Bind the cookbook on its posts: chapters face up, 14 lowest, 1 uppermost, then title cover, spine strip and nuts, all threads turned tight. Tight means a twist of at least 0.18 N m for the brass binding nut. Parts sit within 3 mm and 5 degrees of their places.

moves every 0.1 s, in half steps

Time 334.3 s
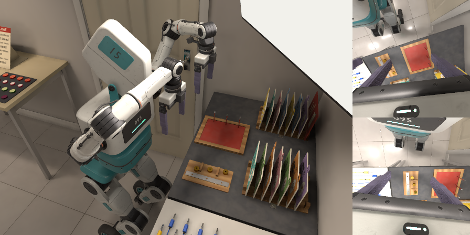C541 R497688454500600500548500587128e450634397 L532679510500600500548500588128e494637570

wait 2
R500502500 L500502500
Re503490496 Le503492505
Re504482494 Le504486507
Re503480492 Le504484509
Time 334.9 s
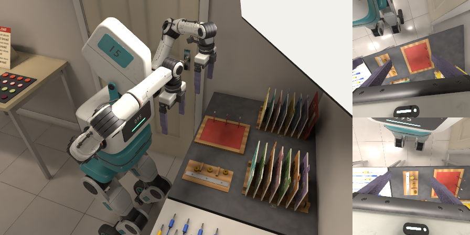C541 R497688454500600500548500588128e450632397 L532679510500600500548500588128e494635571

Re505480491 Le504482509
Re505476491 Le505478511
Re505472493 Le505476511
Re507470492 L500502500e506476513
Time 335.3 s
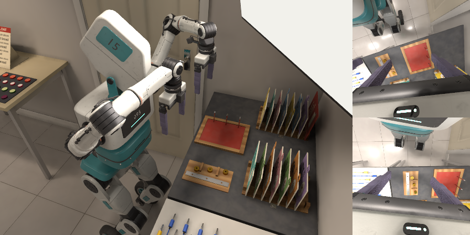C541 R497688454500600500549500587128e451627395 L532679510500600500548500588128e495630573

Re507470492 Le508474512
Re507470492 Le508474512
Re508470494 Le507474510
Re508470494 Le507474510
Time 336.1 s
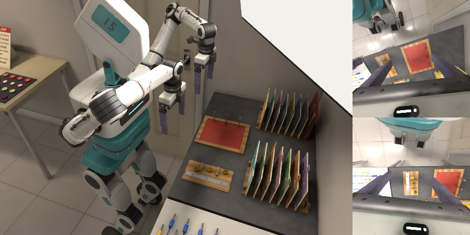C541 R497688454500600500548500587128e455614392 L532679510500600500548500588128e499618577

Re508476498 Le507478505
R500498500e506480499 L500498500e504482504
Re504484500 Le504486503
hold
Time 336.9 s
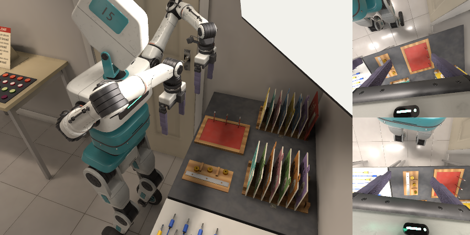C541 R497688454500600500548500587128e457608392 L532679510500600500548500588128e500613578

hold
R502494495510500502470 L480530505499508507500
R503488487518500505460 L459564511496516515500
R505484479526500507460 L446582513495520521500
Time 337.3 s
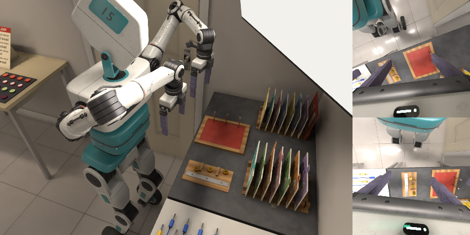C541 R498687452498600507548495587128e456611387 L528686511494600499553504584128e502618581

R507484474530502507460 L440590514495522522500
R508486467533502508460 L438594515496524524500
R507488459535504507479 L438592515496526524500
R506492453534506506500 L439592517495524522500
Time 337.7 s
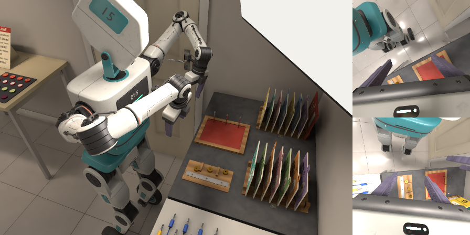C541 R499683444493594535551474582088e451621371 L513709515474597498567519571128e507633587

R503498447531506505500 L437592517495524522500
R500502442531508505500e451554437 L439592521495524522500
R499506434531512505500e442552442 L444592523495524521500
R494512429530514503500e438556446 L448594526495524516500
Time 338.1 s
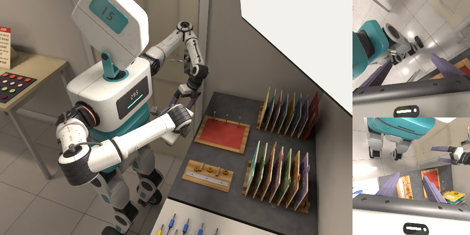C541 R499684430494582557558456569075e440633356 L500730519458591500575534557128e510647590

R489516427529514504500e434558452 L451594531493526512500e504538503
R486518431524514504500e438550464 L455594535492526511500e501528506
R483520435521514503500e439544472 L461594539490524507500e495530509
R479524435519514502500e435538476 L463594543489524505500
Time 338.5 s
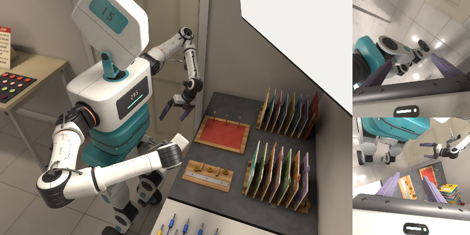C541 R497688417499571570565447554075e425645347 L491748526452588502580543541128e510656591

R472528434517516503500 L464594544488524504500
R465532428518518505500 L464594544488526504500
R459534426518520505500 L466592544488526504500
R453534427515520504500 L464594544489524505500
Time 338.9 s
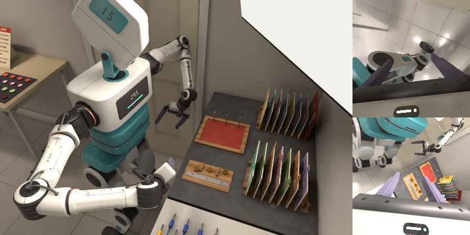C541 R488695399510559580573441534075e409654344 L482772537449586504585550518128e504668594

R446534431513520505500 L464594544489524505500
R440536433512522505500 L464594544488526504500
R438536437510522506500 L466594544488526504500
R433532441509520509500 L466594544488524504500
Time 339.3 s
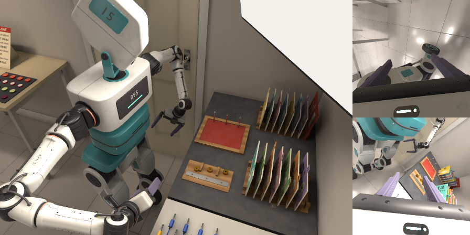C541 R475703385521552583580442516075e390660346 L473793547446584506584555498128e494684596

R428530444507520510500 L466594544488524504500
R423526449504522509500 L464594544488526504500
R419524453504522509500 L464594544488524504500
R416520457504522512500 L460594542490522503500
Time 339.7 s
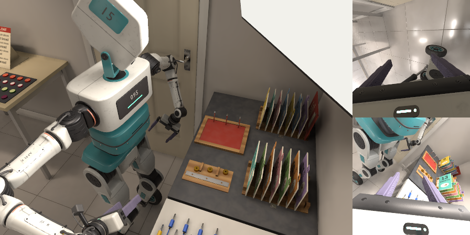C541 R460708375531550581585447501075e372662352 L466812556444582508580556480128e485697593

R413516460502522513500e428510544 L455592540493522499500e480532486
R411510464502522513500 L449590536495518494500e455548477
R409506469503522514500 L444588532496514491500
R407500474501522515500 L435586527498510487500
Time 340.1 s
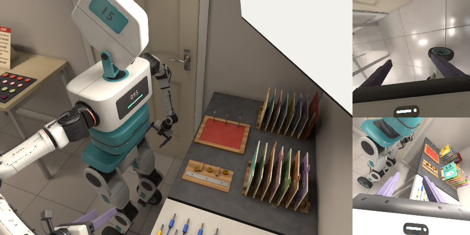C541 R437711366541553575588456483075e356663363 L453834564448585512578552465128e476708587

R406496477499522516500 L436584525501510484500
R407490483500520518500 L431582523500508482500
R410484489500520518493e457498557 L431582523500506482500
R423482493501518515500 L432582525501506484500
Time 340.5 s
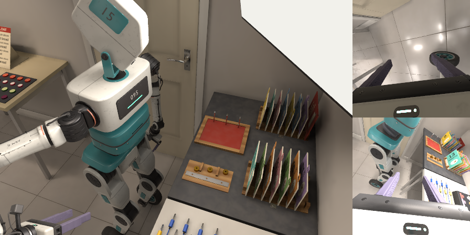C541 R417708362546559567589467468075e344663377 L438853569460590514581543461128e464718580

R436482496500516513460 L433578522501508484500
R448482499500514513460 L441568520501506484500
R453482501502512513460e482468531 L450558516502504486500
R468486502502508508461e488470521 L470536512503504492500
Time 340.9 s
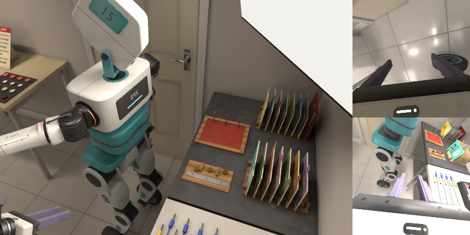C541 R407704362547562562588475459039e339659386 L427866573469594515584534458128e454728564

Re498484505
R500500500 L500502504
L499500503500500500500
hold
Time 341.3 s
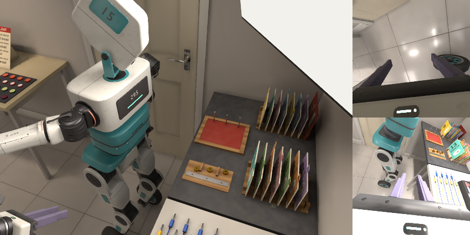C541 R405704362547563562588476458035e338657387 L425868573470594516584534457128e453730561

L501500502
hold
hold
hold
B500500502
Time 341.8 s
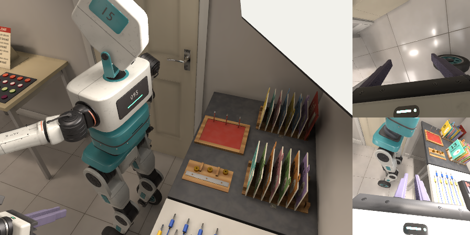C541 R405704362547563562588476458022e338657387 L425868574470594516584534457128e453730561

B500500506
B500500512
B500500518
B500500524
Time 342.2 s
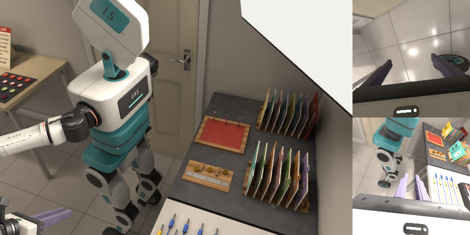C541 R410704362544563564589476462022e342657384 L421868574470594515585534460128e451730561

B500500530
R502500499 L497500499 B500500535
B500500540
B500500546
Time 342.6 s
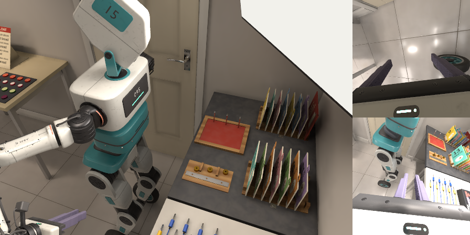C541 R424704360537563569593476472022e352657375 L410868572468594512589534470128e442730563

B500500551
B500500555
B500500559
B500500563
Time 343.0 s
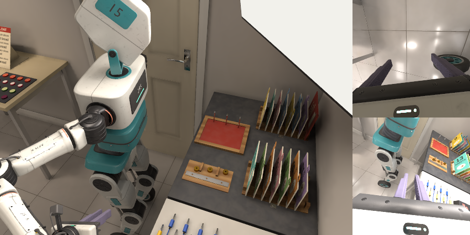C541 R445704362524563574596476489022e371657364 L395868568467594506593534486128e428730565

B500500567
B500500570
B500500573
B500500576
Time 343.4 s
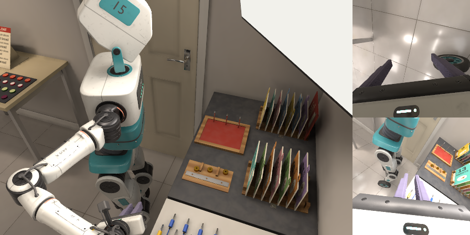C541 R470704369507563578597476510022e397657355 L376868559466594498594534507128e410730563

R503500501 B500500579
B500500580
B500500582
L500500500500498500500 B500500583
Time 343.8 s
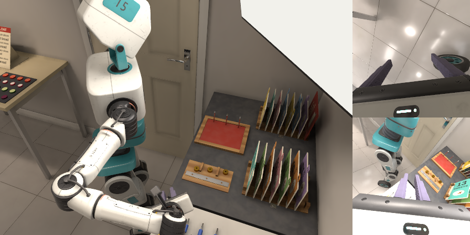C541 R497704384488563577591476534022e429657352 L358868544468594490589534530128e390730557

B500500584
B500500584
B500500584
B500500584
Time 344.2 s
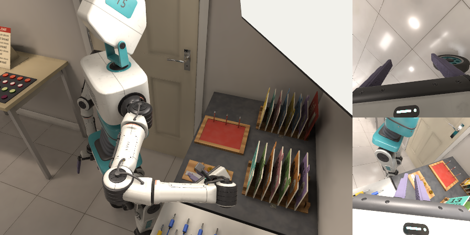C541 R519704405468563571579476556022e462657357 L344868525471594482578534553128e371730545

B500500583
B500500582
R500500500499500498500 B500500580
B500500578
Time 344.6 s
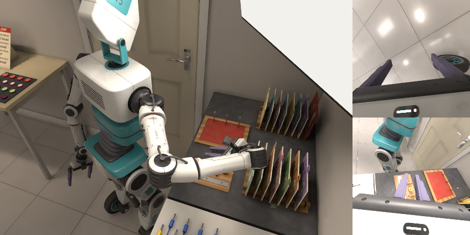C541 R535704431452563561562476574022e491657370 L335868503477594475562534570128e357730529

R499498498500500500500 B500500575
B500500573
R500500500 B500500570
B500500566
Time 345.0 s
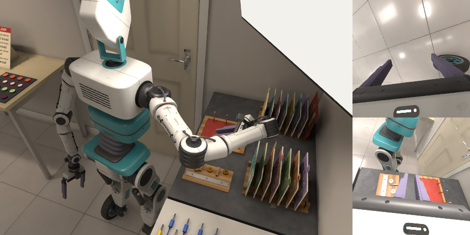C541 R543704456439563548544476586022e515657387 L333868482483594471545534582128e347730512

B500500562
B500500558
B500500553
R499500498 B500500549
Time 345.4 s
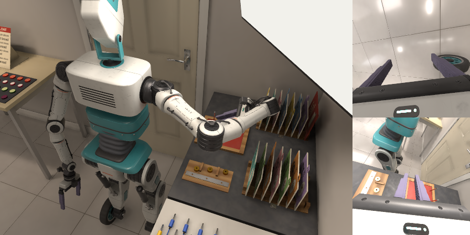C541 R546704474433563538531476592022e530657405 L333868468488594469532534588128e343730498

B500500544
B500500539
B500500534
L500500500500502500500 B500500528
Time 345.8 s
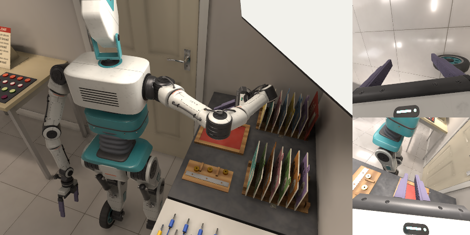C541 R545704490428563529518476596022e538657418 L336868456492594467520534592128e341730487

B500500522
L500500500 B500500517
R501500497 L499500503 B500500511
B500500505
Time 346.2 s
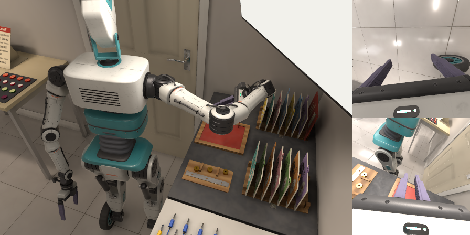C541 R545704495427563526514476596022e541657424 L337868452493594467517534593128e341730483

B502500498
B506500490
B512500480
B517500470
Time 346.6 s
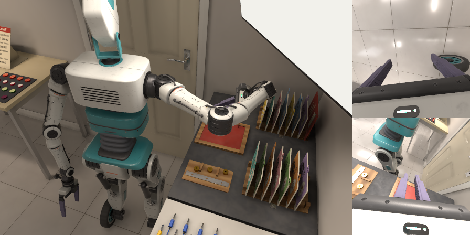C541 R546704494428563529518476595022e540657423 L336868459492594467520534592128e342730488

R500500500 B522499461
B527499453
B532498446
B536498439
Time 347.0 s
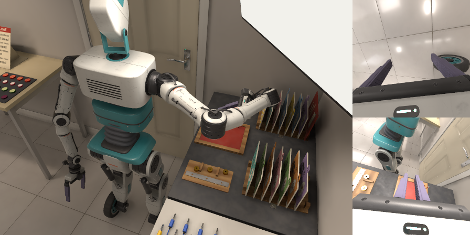C541 R550703487433563540532476592022e534657419 L338868485487594469534534588128e347730511

B539498433
R501500497500502500500 L501500502 B541497428
R499500498 B543497424
B545497422
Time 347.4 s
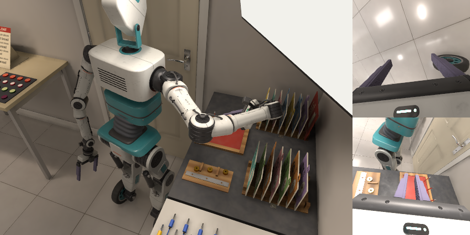C541 R554704477445563554553476582022e523657414 L347868523480594473553534578128e361730544

B546497421
B546496420
B545496421
B544497423
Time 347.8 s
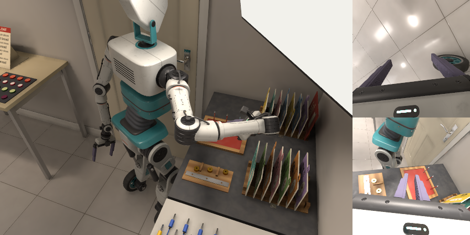C541 R556704465459563566571476566022e510657412 L366868560474594478570534563128e385730578

B542497427
R500500500 L498500501 B540497431
B537498436
B533498442
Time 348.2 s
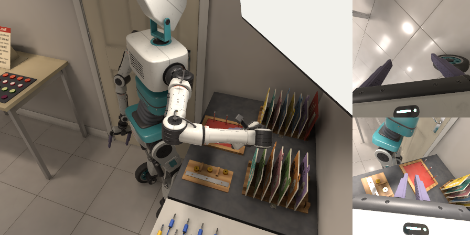C541 R556704456472563573582476552022e499657412 L386868584471594483581534549128e412730601

B528499450
R500500500 B524499458
L499500498 B520499466
R501500502500498500500 B514500475
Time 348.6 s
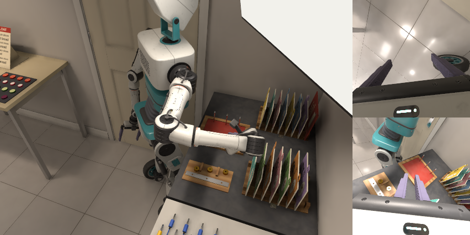C541 R554704449483563576588476540022e493657413 L405868600468594488587534536128e431730613

B508500485
R500500500 L497502499
hold
R500500500
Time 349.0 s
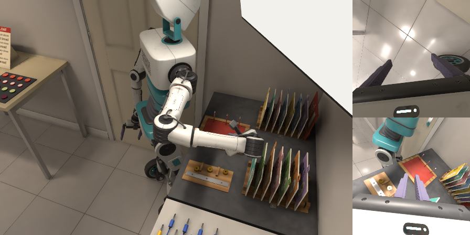C541 R554704448484563576589476539022e492657414 L407868601468594488587534535128e435730614

hold
hold
hold
R526502494490508503500 L500500500
R552506488480518505500
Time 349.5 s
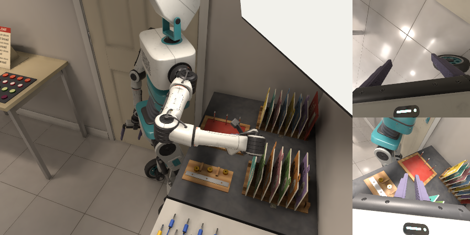C541 R558704447486567573591479536022e493656413 L407868601468594488587534535128e435730614

R568508484476522505500
R573508480474524506500
R574506479472524507500
R574506479472524507500
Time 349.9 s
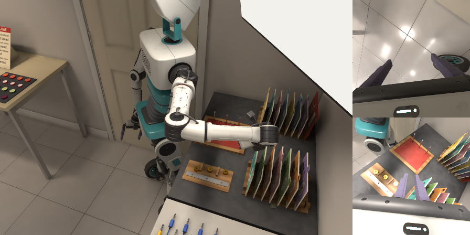C541 R573705443493580560597491523022e502653412 L407868601468594488587534535128e435730614

R573506480471526505500
R573506480471526505500
R572506478471526505500
R572506478472524507500
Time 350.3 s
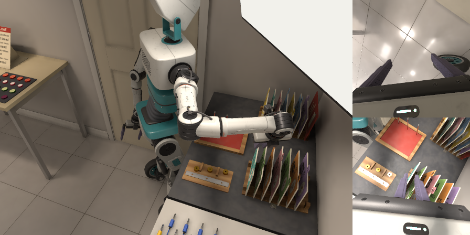C541 R589707438499591542600499505022e513651412 L407868602468594488587534535128e435730614

R572504478474524506500
R572504478471524505500
R570506479471526505500
R568506480471526505500
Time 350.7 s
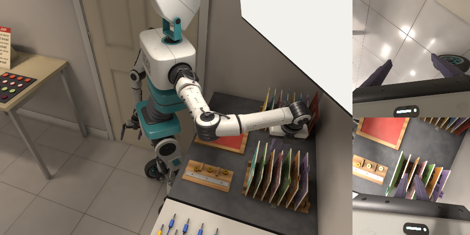C541 R605708434500597523599503486022e529654414 L407868602468594488587534535128e435730614

R568504480471524505500
R565502482472522507500
R555502484476520505500
R543502488479516503500
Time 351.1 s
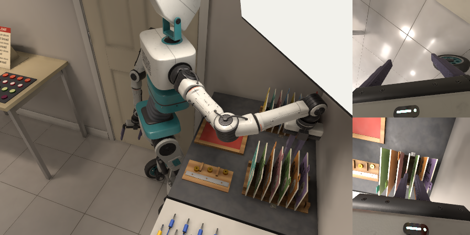C541 R618708430498600504595503469022e546661420 L407868602468594488587534535128e435730614

R523502493487510502500
R508500498
hold
hold
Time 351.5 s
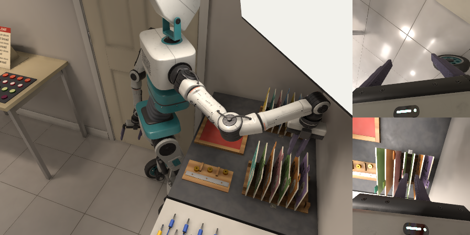C541 R620708429497600501594503466022e550663422 L407868602468594488587534535128e435730614

R500518500
R498538501
R496548500
R496552500
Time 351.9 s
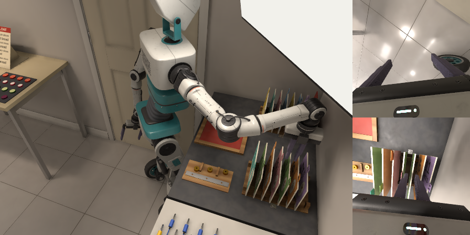C541 R619717429497600501594503466022e548663421 L407868602468594488587534535128e435730614

R498550501
R498542501
R498524501
hold
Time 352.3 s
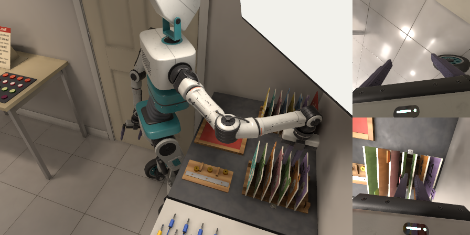C541 R619724429497600501594503466022e547663420 L407868602468594488587534535128e435730614

hold
hold
R500500500500500500478
hold
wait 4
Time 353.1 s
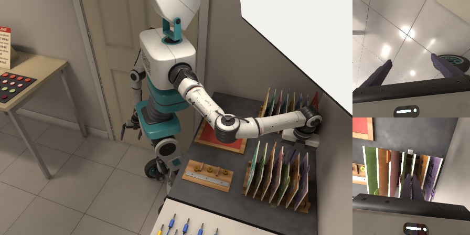C541 R619724429498600501594503466004e546663420 L407868602468594488587534535128e435730614

R500484500
R502454499
R504430504506500499500
R507424514517500494500
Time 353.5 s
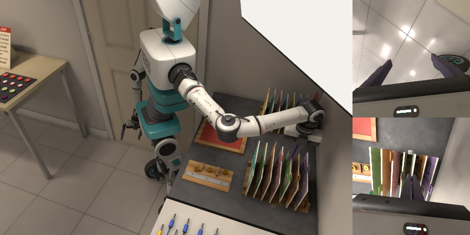C541 R620715430498600503594503466004e548663421 L407868602468594488587534535128e435730614

R511432522526500489500
R511444526532500489500
R512454530536502487500
R512456530536502487500
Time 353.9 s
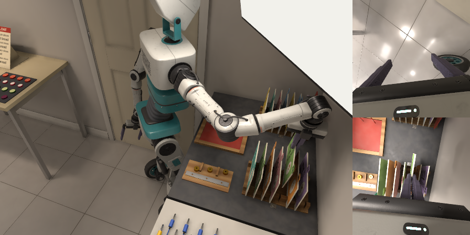C541 R622703435507596526594502466004e546661420 L407868602468594488587534535128e435730614

R511456528534500488500
R514454529534500488500
R512454530536502487500
R511452528536502487500
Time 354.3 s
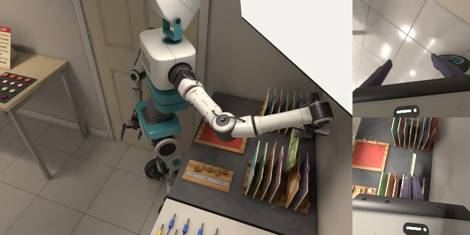C541 R625693442516585551594502466004e544660419 L407868602468594488587534535128e435730614

R511452526535500489500
R511452528535500489500
R511452528534502488500
R508452525534502488500
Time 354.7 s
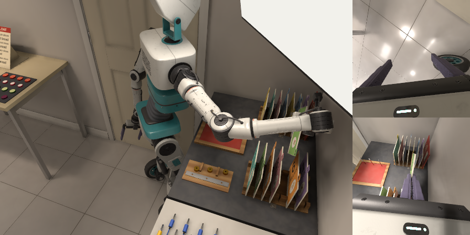C541 R627682448523567571594503466004e542659418 L407868602468594488587534535128e435730614

R501456529535502494500
R491464531536504505500
R474480533530504516500
R461494530521504525500e470490488
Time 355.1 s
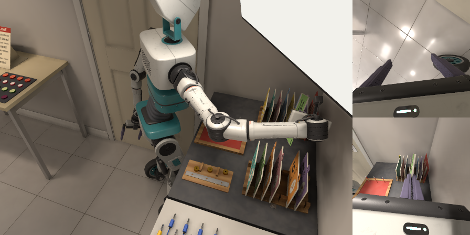C541 R625675454524548585593514466004e538657416 L407868602468594488587534535128e435730614

R455502531518504531500e471492490
R454506529517504534500e471490492
R454508529517504534500e471488492
R454506529516504532500
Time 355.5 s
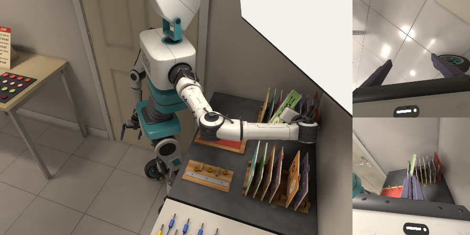C541 R615676461516541590585541466004e531654414 L407868602468594488587534535128e435730614

R453506527516502532500
R453506527517502534500
R454506529517504534500
R454506529514504533500
